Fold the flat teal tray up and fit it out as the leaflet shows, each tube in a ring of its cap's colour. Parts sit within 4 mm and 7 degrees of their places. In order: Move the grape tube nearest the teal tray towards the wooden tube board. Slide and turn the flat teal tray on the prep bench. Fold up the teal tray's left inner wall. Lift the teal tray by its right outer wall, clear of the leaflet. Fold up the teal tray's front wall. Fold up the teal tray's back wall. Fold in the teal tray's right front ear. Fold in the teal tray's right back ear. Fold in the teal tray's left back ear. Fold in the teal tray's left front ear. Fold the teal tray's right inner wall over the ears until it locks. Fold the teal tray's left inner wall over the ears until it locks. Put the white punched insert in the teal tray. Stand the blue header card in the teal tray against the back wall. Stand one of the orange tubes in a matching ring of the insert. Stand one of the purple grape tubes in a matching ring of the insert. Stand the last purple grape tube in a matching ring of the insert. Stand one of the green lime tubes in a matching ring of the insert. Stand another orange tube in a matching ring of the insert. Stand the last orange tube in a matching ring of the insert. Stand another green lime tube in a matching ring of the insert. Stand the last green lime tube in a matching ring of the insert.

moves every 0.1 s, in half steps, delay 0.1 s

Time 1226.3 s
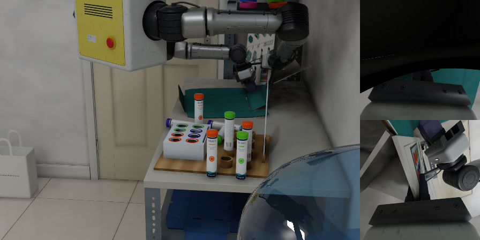C520 R590625760486538591401487490003e589564649 L579657771537593494477503403000e480609782

hold
hold
hold
hold
L500520439
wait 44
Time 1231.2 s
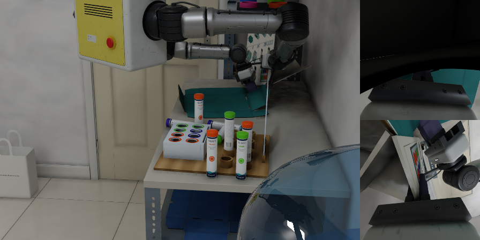C520 R590625760486538591401487490003e589564648 L579657770537593494476503403000e480609782

hold
hold
hold
hold
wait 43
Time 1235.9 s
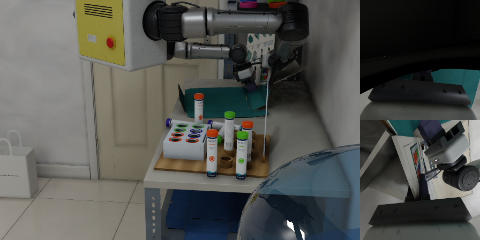C520 R590625760486538592401486490003e589564648 L579657770537593494477503403000e480609782

hold
hold
hold
L500522439
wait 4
L500522436
hold
R496502495500500500500 L496504495500500500510
L496504495500500500505
hold
hold
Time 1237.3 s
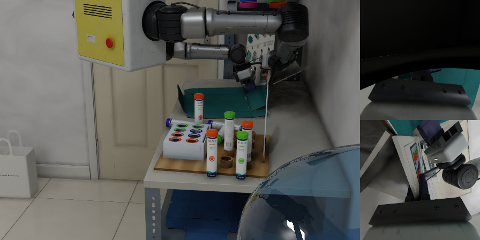C520 R590625758485536592402486490003e589564647 L579657770538592495478503403000e480609782

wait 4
L499504490
hold
hold
R499506506
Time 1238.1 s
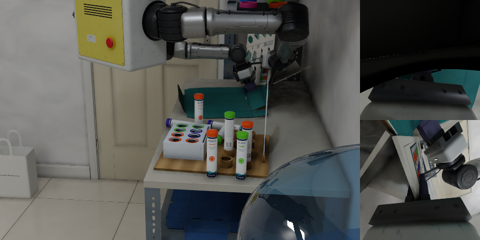C520 R590625758485536592402486490003e589564648 L579657771538593495478504403000e480609782

L500504488
hold
hold
R497504508
L500504486
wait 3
R496504510 L500504486
L501504484
hold
hold
L502506482
R497504512
hold
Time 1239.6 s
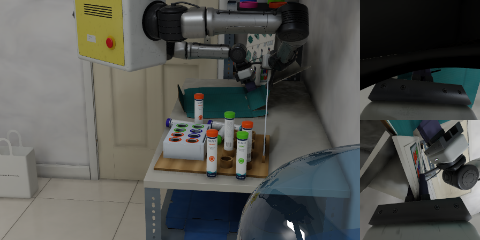C520 R590625759485536592402486489003e589563648 L579657770538593495478504403000e480609782

L501506479
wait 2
R496504514 L501506479
hold
L502506478
hold
L500506477
R495504516
L500506477
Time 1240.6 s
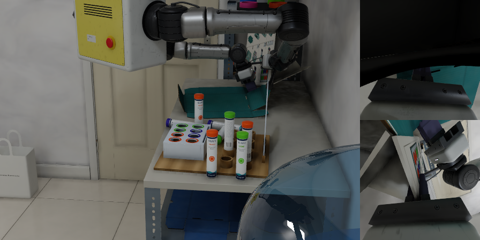C520 R590625759485536592402486489003e589563648 L579657770538592496479504402000e480609782

L501506475
hold
hold
hold
R494506517
hold
L502506473
hold
L501506472
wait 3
R493504519
hold
hold
L502508471
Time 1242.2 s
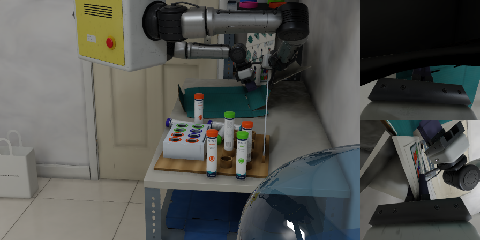C520 R590625759485536592402486489003e589563648 L579657770538592496479504402000e480609782

hold
hold
hold
R493506519
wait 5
L503508469
hold
R492504521
hold
hold
L501508468
hold
R492506521
hold
L502508466
hold
hold
R491506523
